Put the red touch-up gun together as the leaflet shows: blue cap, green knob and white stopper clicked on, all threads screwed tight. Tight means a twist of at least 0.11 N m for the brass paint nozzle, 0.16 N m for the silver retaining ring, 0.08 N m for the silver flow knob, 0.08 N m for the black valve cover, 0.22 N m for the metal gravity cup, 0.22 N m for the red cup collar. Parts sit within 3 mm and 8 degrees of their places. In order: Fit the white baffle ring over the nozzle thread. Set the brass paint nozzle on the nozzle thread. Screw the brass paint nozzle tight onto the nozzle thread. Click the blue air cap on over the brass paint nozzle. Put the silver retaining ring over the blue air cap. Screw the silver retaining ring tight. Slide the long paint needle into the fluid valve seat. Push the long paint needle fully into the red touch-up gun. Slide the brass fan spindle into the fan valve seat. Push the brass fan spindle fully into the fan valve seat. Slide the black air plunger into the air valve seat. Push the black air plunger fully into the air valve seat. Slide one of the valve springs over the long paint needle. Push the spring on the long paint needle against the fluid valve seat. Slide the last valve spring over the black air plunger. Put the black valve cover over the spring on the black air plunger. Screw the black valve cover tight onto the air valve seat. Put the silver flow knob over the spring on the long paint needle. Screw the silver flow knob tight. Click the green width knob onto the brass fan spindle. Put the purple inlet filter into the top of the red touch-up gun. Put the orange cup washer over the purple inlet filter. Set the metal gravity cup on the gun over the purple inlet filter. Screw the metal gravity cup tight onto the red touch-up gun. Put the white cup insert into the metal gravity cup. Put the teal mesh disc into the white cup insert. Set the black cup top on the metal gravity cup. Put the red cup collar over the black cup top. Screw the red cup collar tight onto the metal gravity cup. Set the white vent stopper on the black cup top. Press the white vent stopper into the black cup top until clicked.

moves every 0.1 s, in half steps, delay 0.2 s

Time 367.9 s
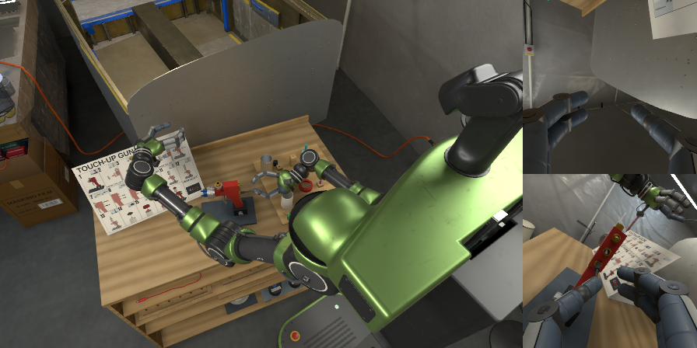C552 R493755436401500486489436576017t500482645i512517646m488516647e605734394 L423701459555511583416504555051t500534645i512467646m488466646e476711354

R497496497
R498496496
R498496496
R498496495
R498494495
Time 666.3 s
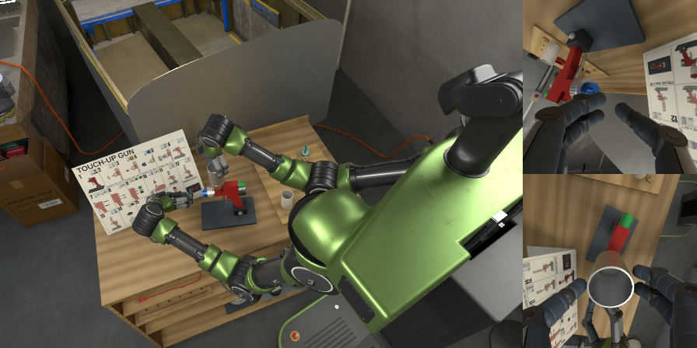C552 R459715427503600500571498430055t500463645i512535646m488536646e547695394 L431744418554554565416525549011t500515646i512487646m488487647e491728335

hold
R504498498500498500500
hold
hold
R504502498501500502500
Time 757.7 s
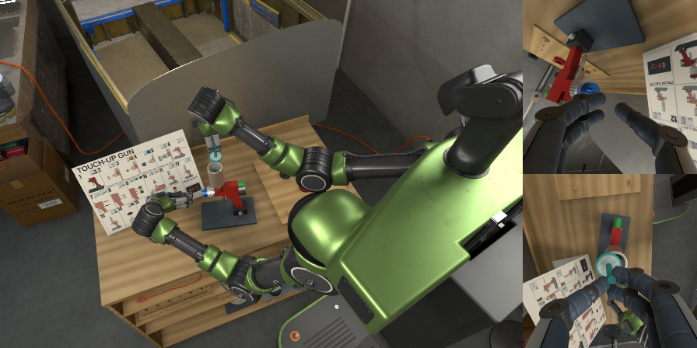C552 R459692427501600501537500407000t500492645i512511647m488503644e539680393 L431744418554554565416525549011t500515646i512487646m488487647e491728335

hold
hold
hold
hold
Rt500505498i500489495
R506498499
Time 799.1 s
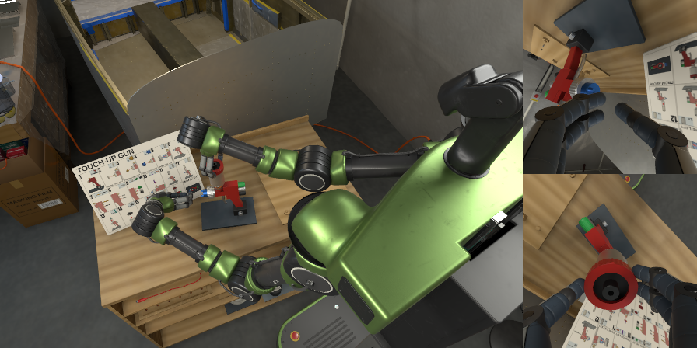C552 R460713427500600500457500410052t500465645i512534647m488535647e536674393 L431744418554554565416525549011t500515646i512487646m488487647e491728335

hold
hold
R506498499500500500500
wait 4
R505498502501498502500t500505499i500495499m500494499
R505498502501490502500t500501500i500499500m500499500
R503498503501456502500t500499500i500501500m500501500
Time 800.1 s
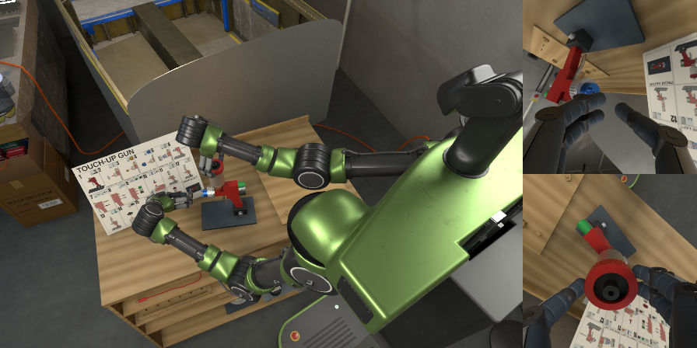C552 R460713427500600500455500411052t500465645i512534647m488535647e536673393 L431744418554554565416525549011t500515646i512487646m488487647e492728335

R503498503500418500500t500497500i500502500m500502500
R503498501500390500500t500496500i500503500m500503500
R504498500502378499500t500495500i500505500m500505500
R504498498503376501500i500504500
R504498498503374501500m500502500
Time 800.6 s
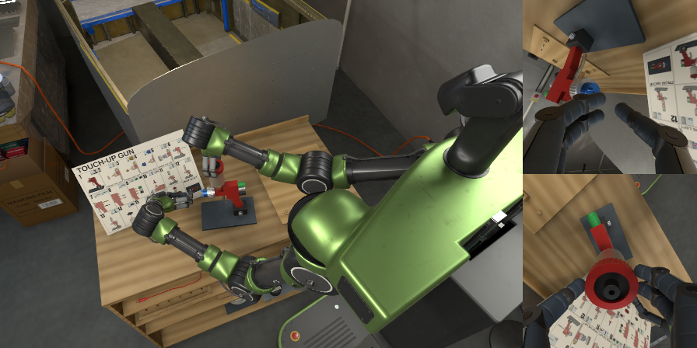C552 R460713427500600499498499400059t500462645i512537647m488539647e541686392 L431744418554554565416525549011t500515646i512487646m488487647e492728335

R504498498501374502500
R502498499501382502500
R503498501501416502500
R503498501501454502500
hold
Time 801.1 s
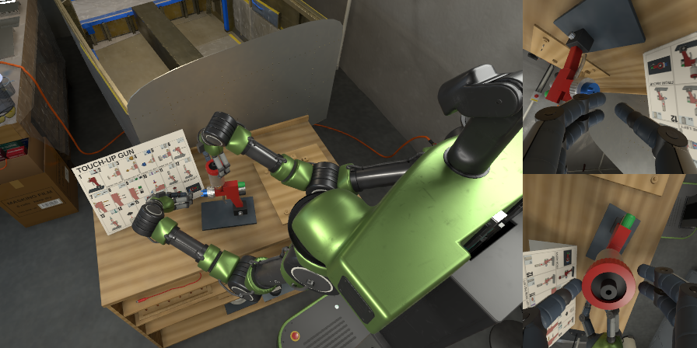C552 R460713427500600500576500435065t500459645i512540647m488541647e548696395 L431744418554554565416525549011t500515646i512487646m488487647e491728335

R504498498
hold
hold
R504498500500502500500t500505501i500495500m500495500
hold
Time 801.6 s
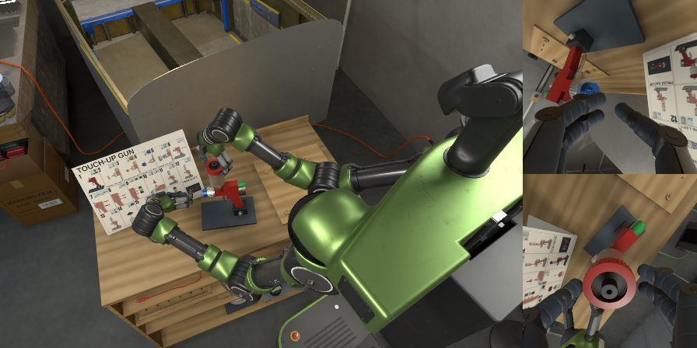C552 R460713427499600500584501446065t500459645i512540647m488541647e549697396 L431744418554554565416525549011t500515646i512487646m488487647e491728335

R504498500500504500500t500505500i500495500
R504498498500508500500t500500499i500496500m500495500
R504498498500532500500t500503499i500498499m500498499
R504498500500560500500t500507499i500496499m500496499
R506498499500584500500t500512499i500494499m500494499
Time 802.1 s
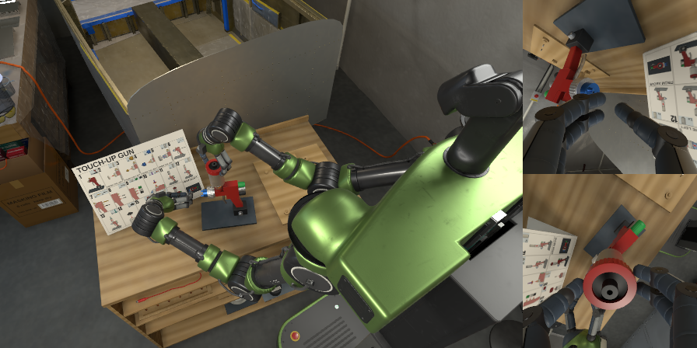C552 R460713427500600500581500441056t500462645i512535647m488535647e549697395 L431744418554554565416525549011t500515646i512487646m488487647e491728335

R504498500500596500500t500511498i500494499m500493499
R506496499500600500500t500512498i500492499m500491499
R506496499500600500500i500492499
R506496499500600500500i500491499
R506496499500600500500
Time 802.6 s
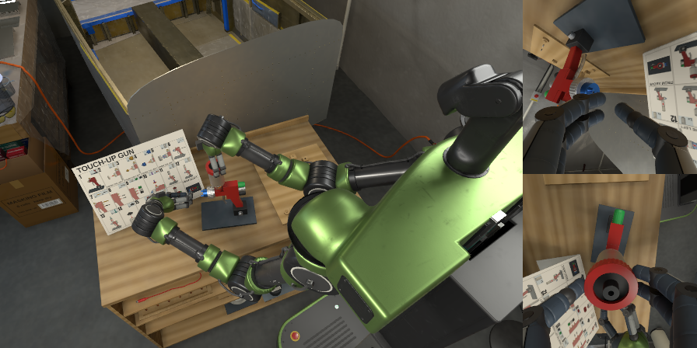C552 R460713427500600499528500404053t500465645i512534646m488535647e544690392 L431744418554554565416525549011t500515646i512487646m488487647e492728335

R506496499502600499500
R507496501502596499500
R505496502502568499500
R505496502501538502500
hold
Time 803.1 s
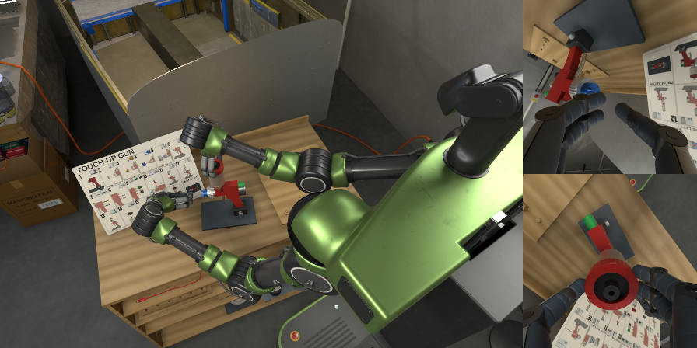C552 R460713427500600500461500408052t500465645i512535647m488536647e537675393 L431744418554554565416525549011t500515646i512487646m488487647e492728335

hold
hold
Rm500489498
R506498499500500500500
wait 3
R504498500500496500500t500506499i500494499m500493499
R505496502500488500500t500501500i500499500m500499500
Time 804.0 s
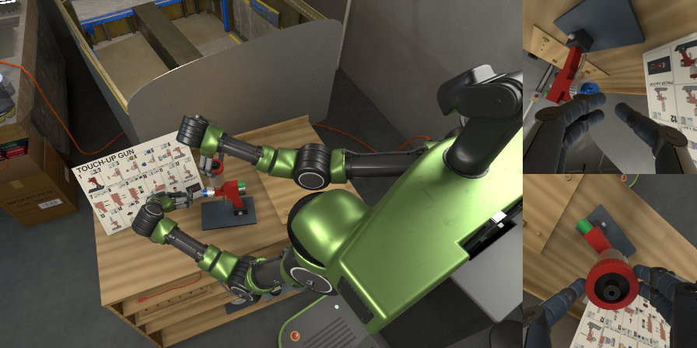C552 R460713427500600500455500411052t500466645i512535647m488536647e536674393 L431744418554554565416525549011t500515646i512487646m488487647e492728335

R503496503500456500500t500499500i500501500m500501500
R503498501500420500500t500497500i500502500m500502500
R503498501501392502500t500496500i500503500m500503500
R504498498503378501500t500494500i500504500m500504500
R504498498503376501500
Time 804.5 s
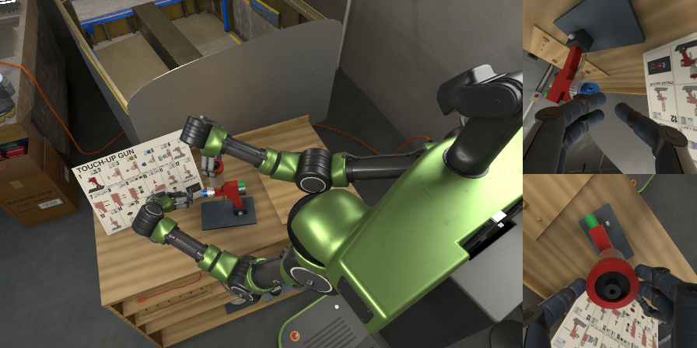C552 R460713427500600499489499401058t500463645i512537647m488539647e539682392 L431744418554554565416525549011t500515646i512487646m488487647e492728335

R504498498503374501500m500501500
R502498499501374502500i500501500
R502498499501380502500
R502498499501416502500
R504498498501454502500
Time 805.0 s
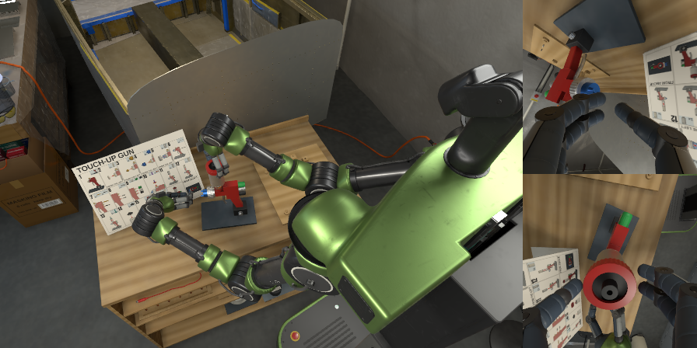C552 R460713427500600500571500430065t500459645i512541647m488541647e548696394 L431744418554554565416525549011t500515646i512487646m488487647e491728335

hold
R504498498
hold
hold
R504498500500502500500t500505501i500495500m500495500
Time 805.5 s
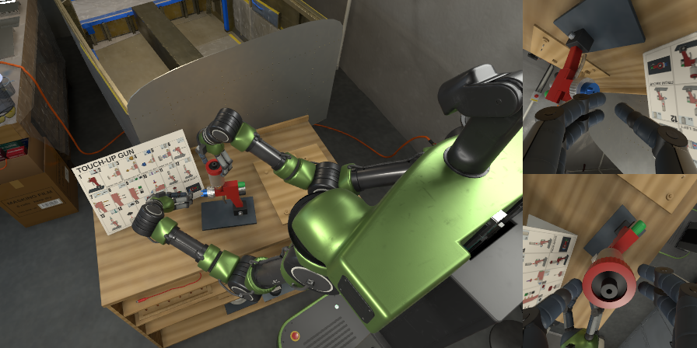C552 R460713427499600500584501446065t500459645i512541647m488541647e549697396 L431744418554554565416525549011t500515646i512487646m488487647e491728335

R504498500500504500500
Rt500505500i500495500m500495500
R504498498500508500500t500501500i500499500m500499500
R504498498500532500500t500504499i500498499m500498499
R504498500500560500500t500507499i500495499m500495499
R506498499500584500500t500511498i500492499m500492499
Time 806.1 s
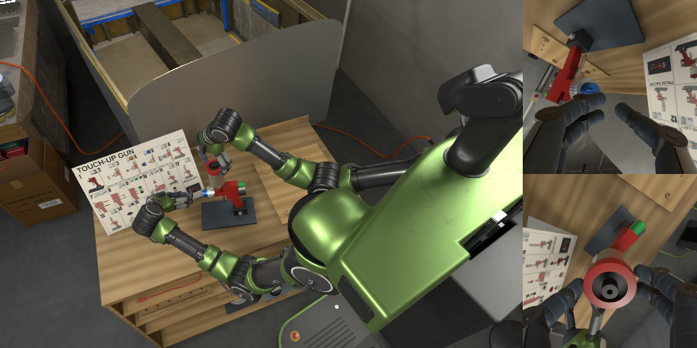C552 R460713427499600500582501443057t500462646i512536647m488537647e549697395 L431744418554554565416525549011t500515646i512487646m488487647e491728335

R506498499500596500500
R506496499500600500500t500512498i500492499m500491499
R504496500500600500500
R504496500500600500500t500512498
R507496501500600500500
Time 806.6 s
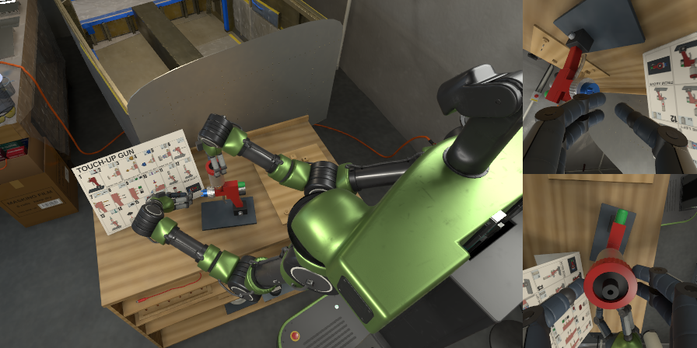C552 R460713427499600500535500406052t500465645i512534646m488535647e543690392 L431744418554554565416525549011t500515646i512487646m488487647e492728335

R507498501502600499500i500492499
R507498501502596499500
R507496501502568499500
hold
R507496501500512500500
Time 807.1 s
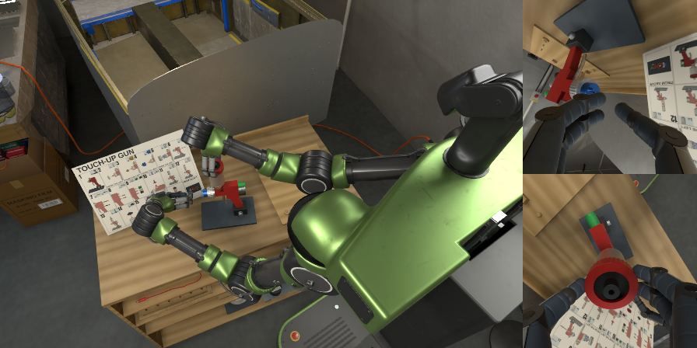C552 R460713427500600500465500406052t500466645i512535647m488535647e537675393 L431744418554554565416525549011t500515646i512487646m488487647e492728335

hold
hold
hold
Rt500509498i500490498
hold
R506498499500500500500
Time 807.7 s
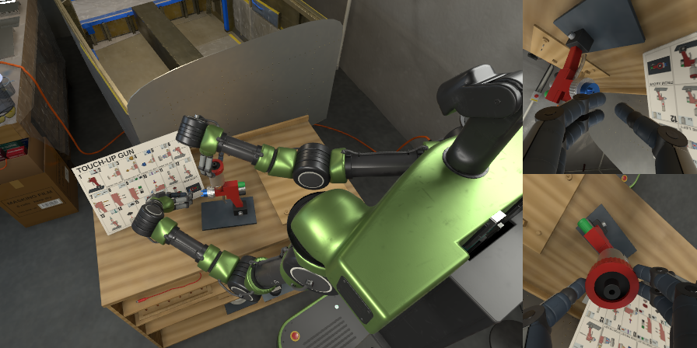C552 R460713427500600500456500410052t500466645i512535646m488536647e536673393 L431744418554554565416525549011t500515646i512487646m488487647e492728335

hold
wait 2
R506496499501498502500t500506499i500493499m500493499
R505496502501490502500t500502500i500498500m500498500
R504498500501456502500t500499500i500501500m500501500
R503498501500418500500t500498500i500502500m500502500
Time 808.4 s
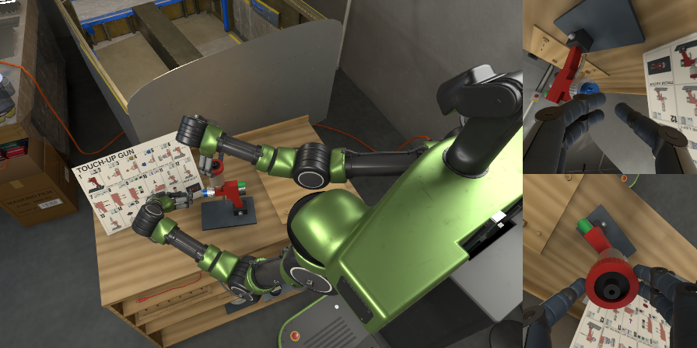C552 R460713427500600500456500410053t500466645i512535646m488536647e536674393 L431744418554554565416525549011t500515646i512487646m488487647e492728335

R504498500500390500500t500496500i500503500m500503500
R504498498502378499500t500494500i500504500m500504500
R504498498503376501500m500504500
R502498499503374501500m500502500
R502498499501374502500t500498500
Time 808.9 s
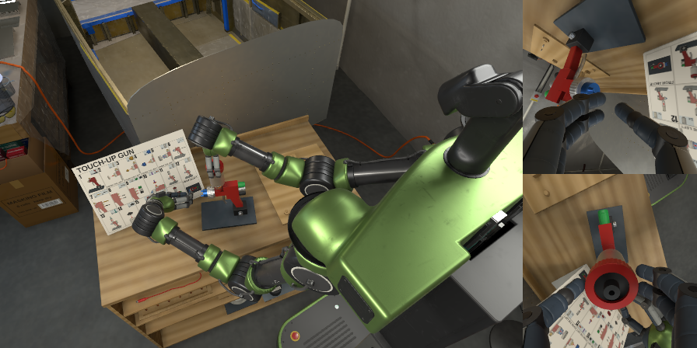C552 R460713427500600500525500403063t500460645i512540647m488541647e543689392 L431744418554554565416525549011t500515646i512487646m488487647e492728335

R502498499501380502500m500499500
R502498499501414502500
hold
hold
hold
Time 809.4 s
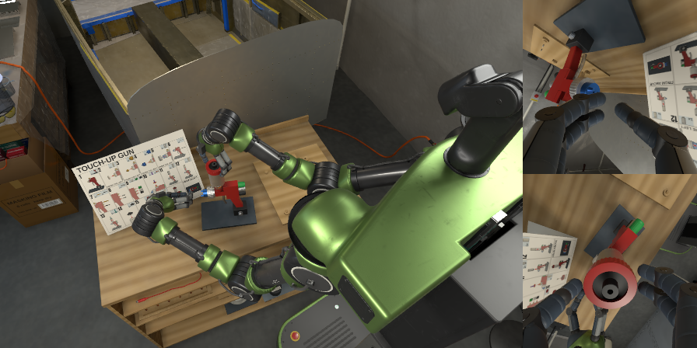C552 R459713427500600500583500444065t500458645i512541647m488541647e549697396 L431744418554554565416525549011t500515646i512487646m488487647e491728335

hold
hold
Rt500505500i500495500m500495500
R504498500500502500500
R504498500500504500500t500505500i500495500m500495500
R504498498500508500500t500501500i500499500m500499500
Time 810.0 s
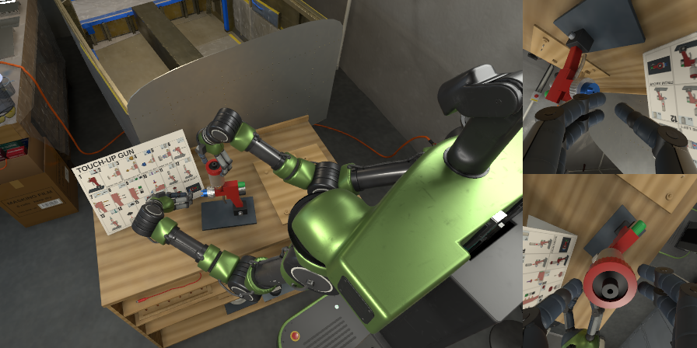C552 R459713427500600500584501445061t500460645i512539647m488539647e549697396 L431744418554554565416525549011t500515646i512487646m488487647e491728335

R504498498500532500500t500504500i500497500m500497500
R504498498500560500500t500509499i500494499m500493499
R504498500500584500500t500512498i500492499m500491499
R504498500500596500500m500492498
R504496500500600500500t500512498i500491499m500490498
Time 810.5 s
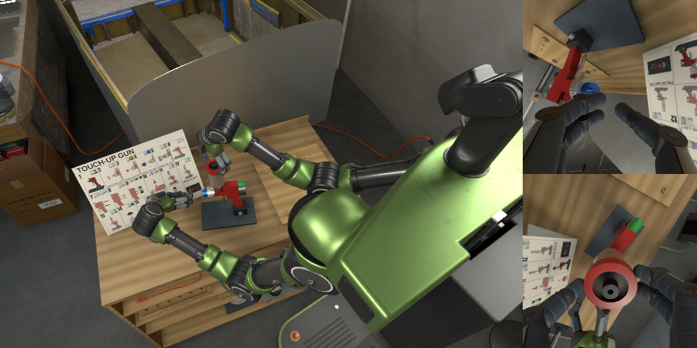C552 R459713427500600500570500429053t500464645i512534646m488535647e547695394 L431744418554554565416525549011t500515646i512487646m488487647e491728335

R506496499501600502500
R506496499501600502500
R506496499500600500500
R505496502500600500500
R505496502500594500500
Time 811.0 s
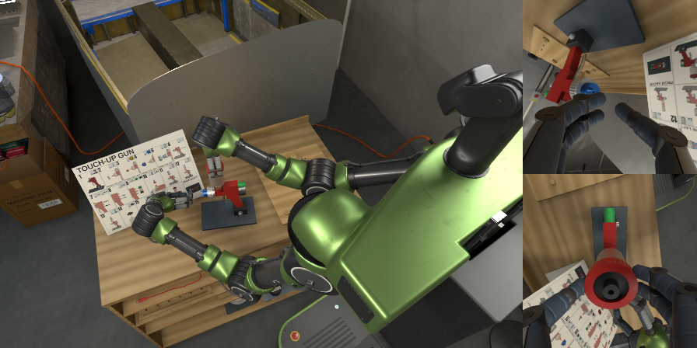C552 R460713427499600500506500400052t500465645i512534647m488535647e541685392 L431744418554554565416525549011t500515646i512487646m488487647e491728335

R507496501502568499500
hold
hold
hold
Rt500509498
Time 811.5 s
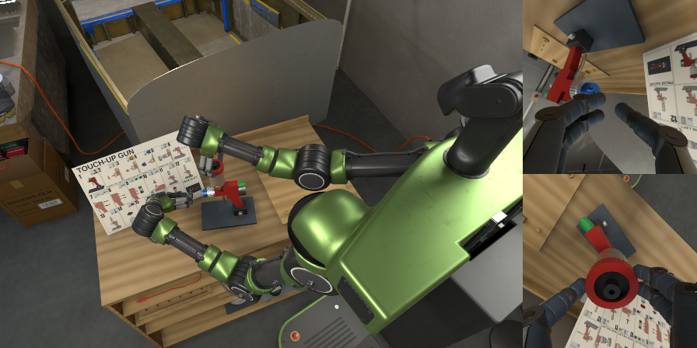C552 R460713427500600500456500410052t500466645i512535647m488536647e536673393 L431744418554554565416525549011t500515646i512487646m488487647e492728335

hold
R506498499500500500500
hold
hold
hold
hold
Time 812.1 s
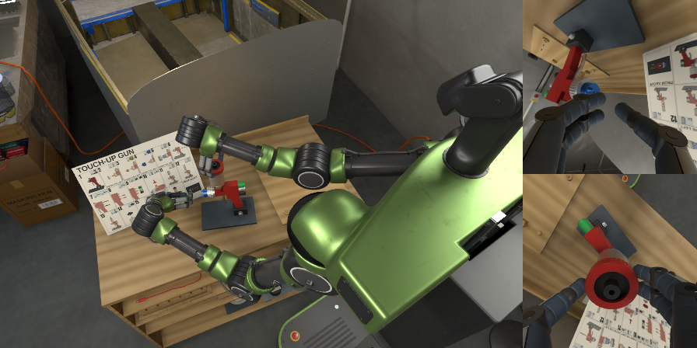C552 R460713427500600500455500410052t500466645i512535647m488536647e536673393 L431744418554554565416525549011t500515646i512487646m488487647e492728335

R504496500501498502500t500504499i500496499m500495499
R505496502501490502500t500499500i500501500m500501500
R503496503501458502500t500498500i500502500m500502500
R503498501498420501500t500497500i500502500m500503500
R504500498500390500500t500496500i500503500m500503500
R504500498500378500500t500494500i500504500m500504500
R504498498503376501500i500503500m500502500
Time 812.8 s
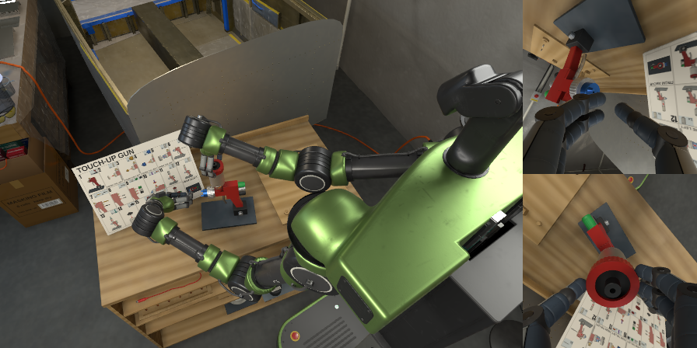C552 R460713427500600500481500402057t500464645i512538647m488539647e539682392 L431744418554554565416525549011t500515646i512487646m488487647e492728335

R502496499503374501500
R504498498503374501500
R504498498501382502500
R504498498501416502500
R503498501501454502500
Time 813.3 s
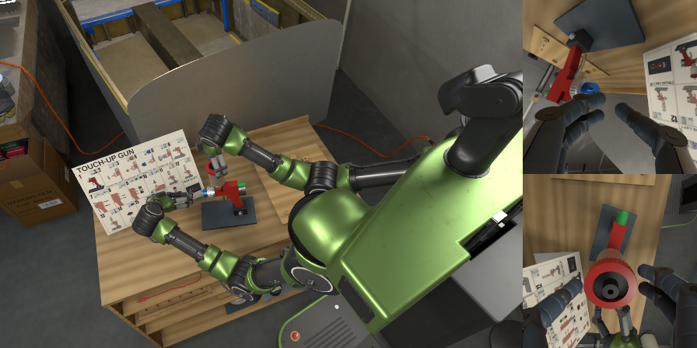C552 R460713427500600500565500424065t500459645i512541647m488541647e547695394 L431744418554554565416525549011t500515646i512487646m488487647e491728335

hold
hold
hold
hold
R504498500500502500500t500505501i500495500m500495500
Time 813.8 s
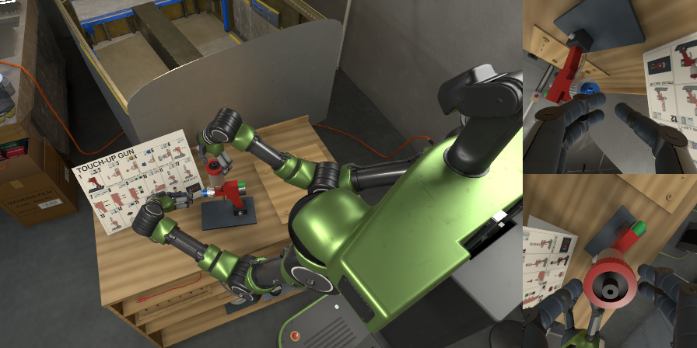C552 R459713427499600501584501446065t500458645i512541647m488541647e549697396 L431744418554554565416525549011t500515646i512487646m488487647e491728335

hold
R504498500500504500500t500505500i500495500m500495500
R504496498500508500500t500504500i500495500m500495500
R504498498500532500500i500498500m500498500
R504498498500560500500t500507499i500496499m500496499
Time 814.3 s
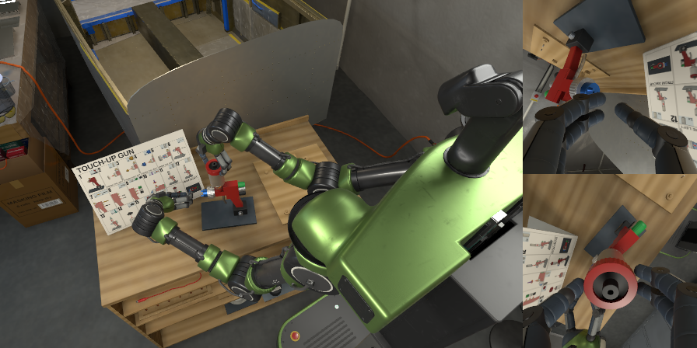C552 R459713427499600500583501444056t500463646i512536647m488536647e549697396 L431744418554554565416525549011t500515646i512487646m488487647e491728335

R504498498498584501500t500510498i500493499m500493499
R504498498498596501500t500510498
R504496500500600500500t500512498i500491499m500491499
R504496500500600500500m500490499
R504496500502600499500
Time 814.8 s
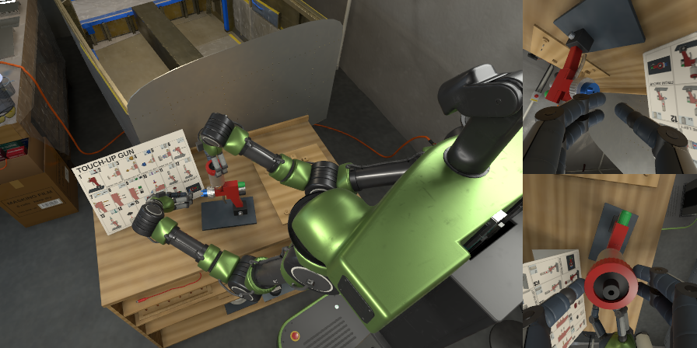C552 R460713427499600499541500409053t500465645i512535647m488536646e545692393 L431744418554554565416525549011t500515646i512487646m488487647e491728335

R504496500500600500500
R504496500500602500500
R504496500500596500500
R505496502502568499500
R505496502502538499500
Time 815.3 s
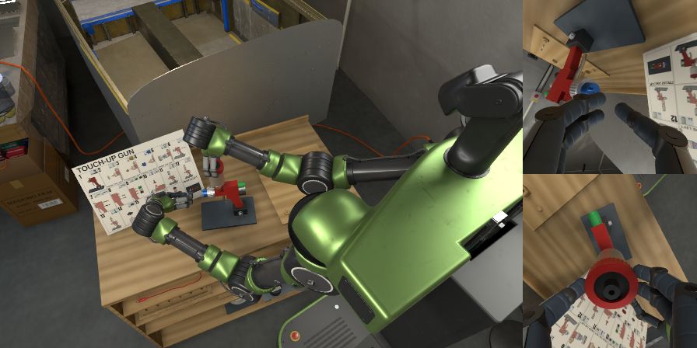C552 R460713427499600499471499404052t500466645i512535647m488536647e538678393 L431744418554554565416525549011t500515646i512487646m488487647e491728335

hold
hold
hold
hold
R504498500
hold
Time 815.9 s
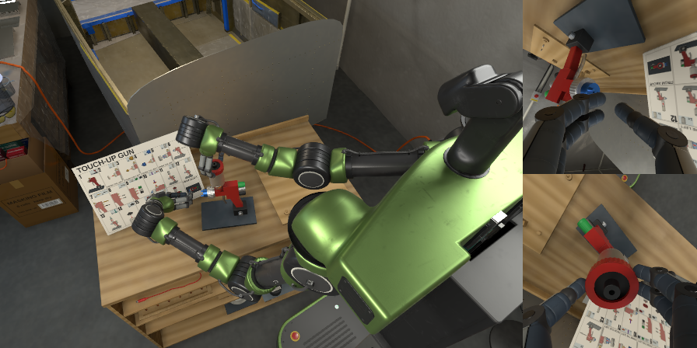C552 R460713427500600500455500411052t500466645i512535647m488536647e536673393 L431744418554554565416525549011t500515646i512487646m488487647e491728335

hold
R504498500500500500500
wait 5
R504498500500498500500t500506499i500494499m500494499
R503496503501490502500t500501500i500499500m500499500
R503496501501456502500t500499500i500501500m500501500
R503496501501420502500t500497500i500503500m500503500
R504498498500390500500t500496500i500503500m500504500
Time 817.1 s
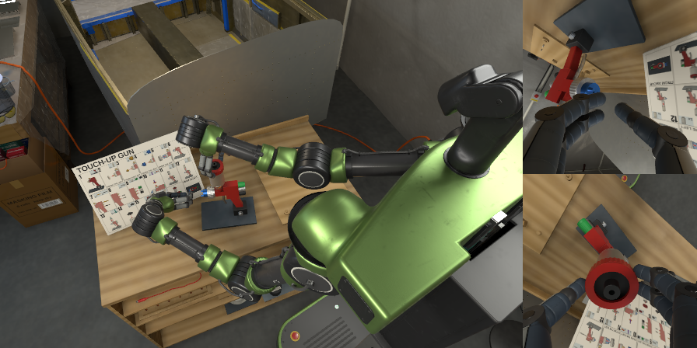C552 R460713427500600500458500409054t500465645i512536647m488537647e537675393 L431744418554554565416525549011t500515646i512487646m488487647e491728335

R504498498502378499500t500494500i500504500m500505500
R504498498502376499500i500503500m500502500
R504498498503376501500
R504498498501376502500
R504500498501382502500
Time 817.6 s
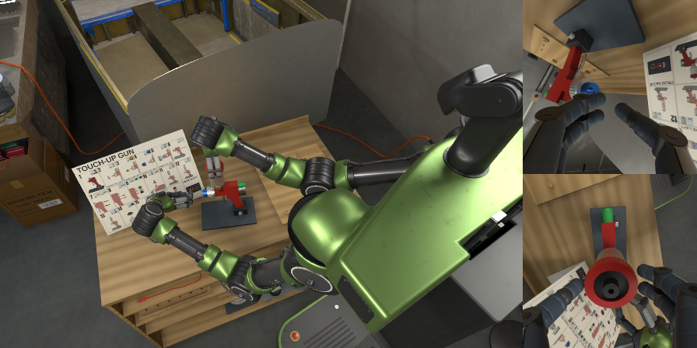C552 R460713427500600500534500406065t500459645i512541647m488541647e544691393 L431744418554554565416525549011t500515646i512487646m488487647e491728335

R503498501501414502500
hold
hold
R504498498
R504498498500500500500
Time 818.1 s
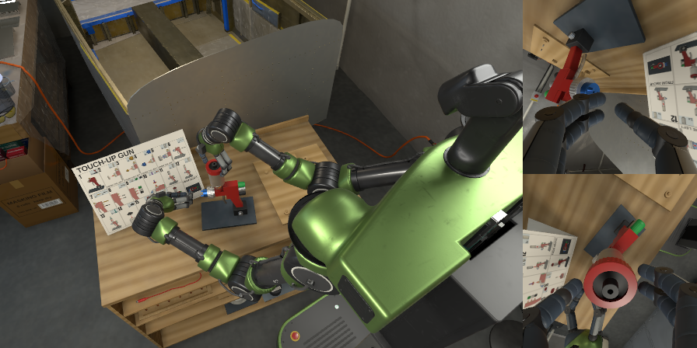C552 R459713427499600500583501445065t500458645i512541647m488541647e549697396 L431744418554554565416525549011t500515646i512487646m488487647e491728335

hold
Rt500505500i500495500m500495500
R504498500500502500500
Rt500505500m500495500
R504498498500504500500t500504500i500495500m500495500
R504498498500518500500i500497499m500497499
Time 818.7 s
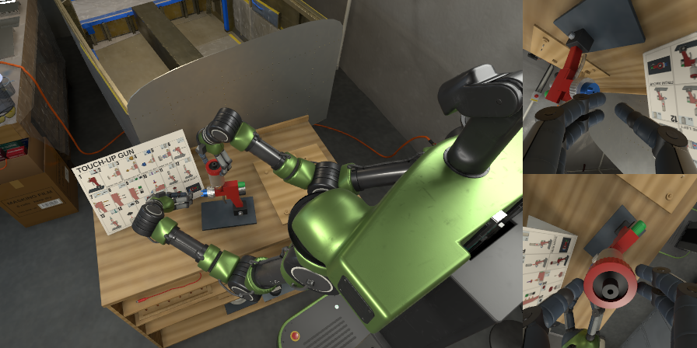C552 R459713427500600500583500445057t500463645i512537647m488537647e549697396 L431744418554554565416525549011t500515646i512487646m488487647e491728335

R504498498500546500500t500507499i500495499m500495499
R504498500500574500500t500511498i500493499m500492499
R504498500500592500500i500493499m500492499
R504496500500598500500t500512498i500491499m500491499
R504496500500600500500m500490499
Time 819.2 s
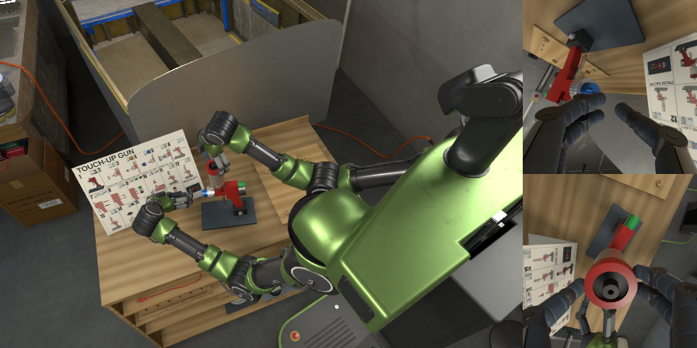C552 R459713427500600500560500420052t500465645i512534647m488535647e546694394 L431744418554554565416525549011t500515646i512487646m488487647e491728335

R504496500501600502500
R504498500501600502500
R504498500500600500500
R504496500500600500500
R505496502502584499500
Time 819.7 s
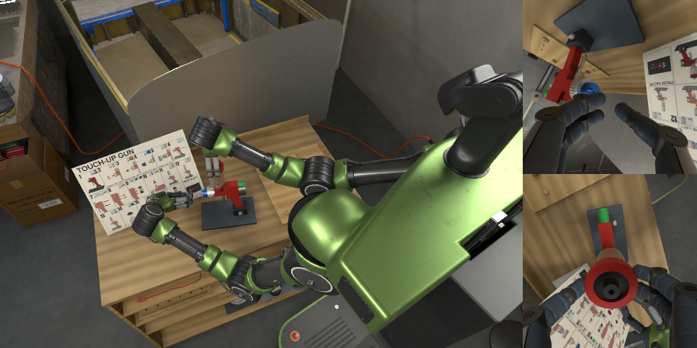C552 R460713427499600500492499400052t500466645i512534647m488535647e540683392 L431744418554554565416525549011t500515646i512487646m488487647e491728335

R505496502502552499500
Rt500509498m500490498
hold
Ri500491498
hold
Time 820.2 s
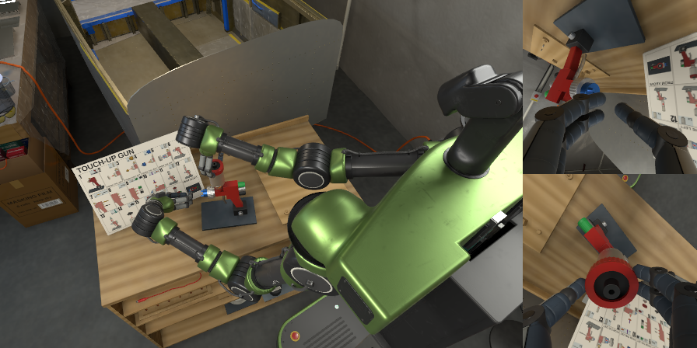C552 R460713427500600500456500410052t500466645i512535647m488536647e536673393 L431744418554554565416525549011t500515646i512487646m488487647e491728335

R506498499500500500500
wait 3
R504496500t500508499i500492499m500491499
R503496503501490502500t500503500i500497500m500496500
R503496503501458502500t500499500i500501500m500501500
R503498501501420502500t500498500i500502500m500502500
R503498501500390500500t500497500i500502500m500503500
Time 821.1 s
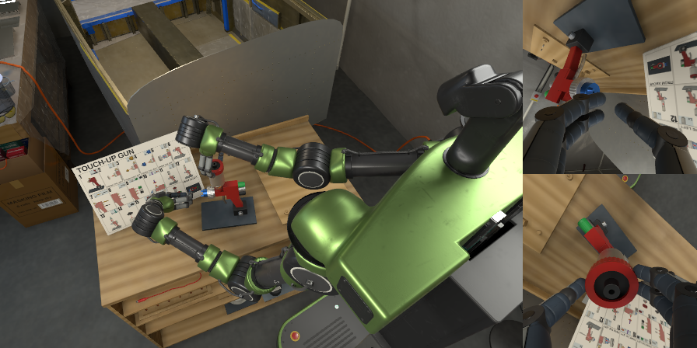C552 R460713427500600500461500408054t500465645i512536647m488537647e536675393 L431744418554554565416525549011t500515646i512487646m488487647e492728335

R504498498500378500500t500496500i500503500m500504500
R504498498500374500500t500494500i500504500
R504498498501374502500i500503500m500502500
R504498498501374502500t500497500
R504498498503382501500
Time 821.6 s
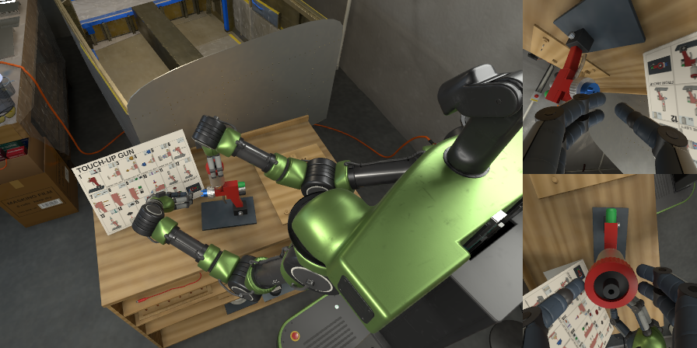C552 R460713427500600499542499409064t500459645i512540647m488541647e544691393 L431744418554554565416525549011t500515646i512487646m488487647e491728335

R504498498503414501500
R503498501501454502500
hold
hold
R504498498
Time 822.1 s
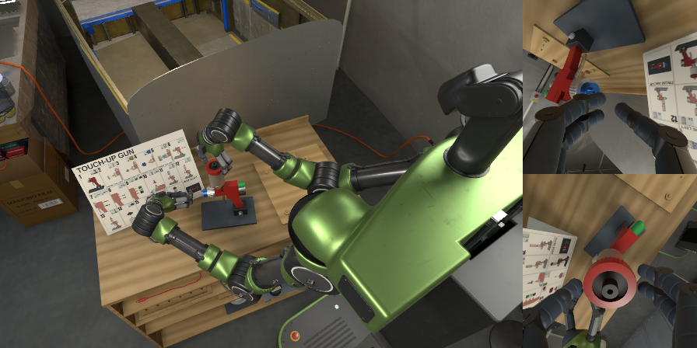C552 R459713427500600500584501445065t500458645i512541647m488541647e549697396 L431744418554554565416525549011t500515646i512487646m488487647e491728335

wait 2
Rt500504501i500496500m500496500
R504498500500502500500t500505501i500495500m500495500
Rt500505500
R504498498500508500500t500505500i500495500m500495500
R504498498500532500500t500503499i500498499m500498499
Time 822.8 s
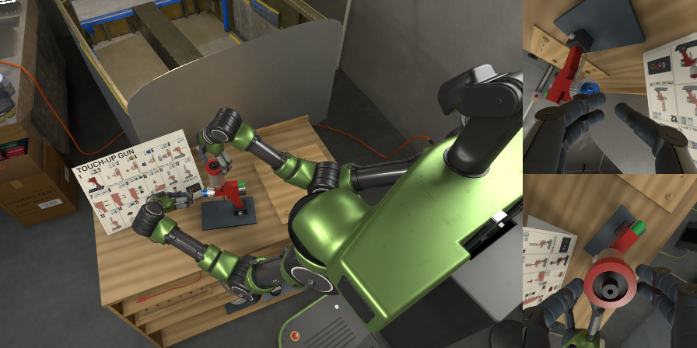C552 R459713427500600500583500445057t500462646i512537647m488537647e549697396 L431744418554554565416525549011t500515646i512487646m488487647e491728335

R504498498500562500500t500507499i500495499m500495499
R504498500500584500500t500511498i500493499m500492499
R504498500500596500500
R504496500500600500500t500512498i500492499m500490499
R504496500500600500500i500491499
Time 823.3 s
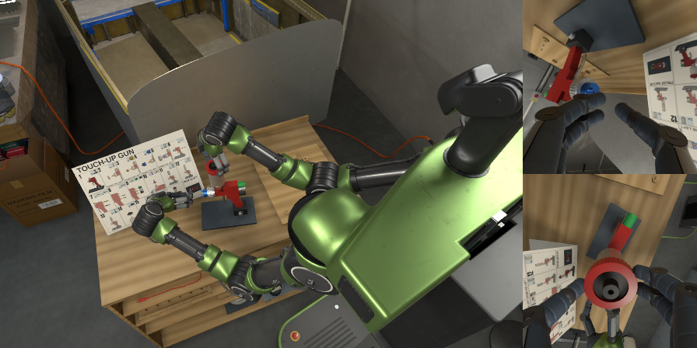C552 R460713427500600500554500416053t500465645i512534646m488536647e546693393 L431744418554554565416525549011t500515646i512487646m488487647e491728335

R504496500502600499500
R505496502503600501500
R505496502503600501500
R505496502501596502500
R505496502500568500500
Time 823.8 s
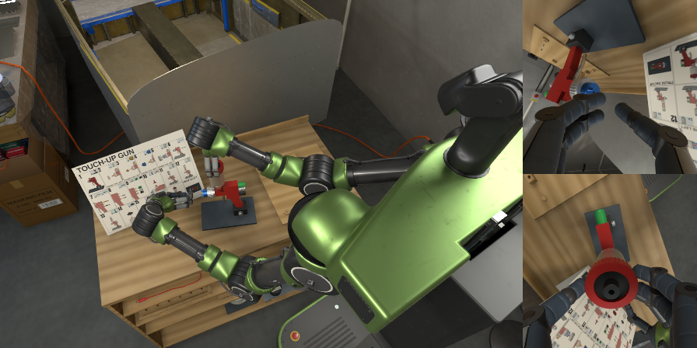C552 R460713427500600500485500401052t500466645i512535647m488536647e539681392 L431744418554554565416525549011t500515646i512487646m488487647e491728335

hold
R505496502500512500500
Rt500509498m500489498
hold
hold
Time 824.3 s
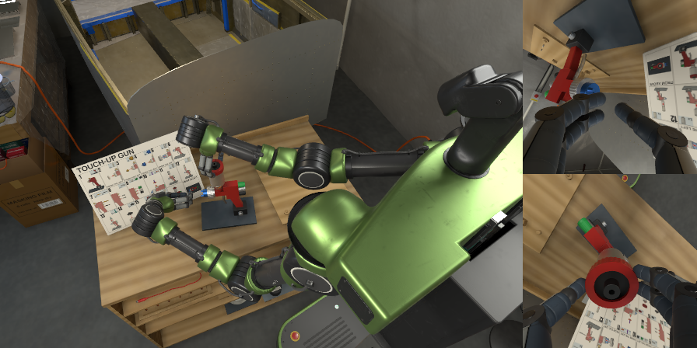C552 R460713427500600500456500410052t500466645i512535647m488536647e536673393 L431744418554554565416525549011t500515646i512487646m488487647e491728335

R506498499500500500500
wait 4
R505496502t500505499i500495499m500494499
R503496503501490502500t500501500i500499500m500499500
R503496503501456502500t500499500i500501500m500501500
R503498501501420502500t500497500i500502500m500502500
R502498499500390500500t500496500i500503500m500503500
R504498498502378499500t500493500i500504500m500505500
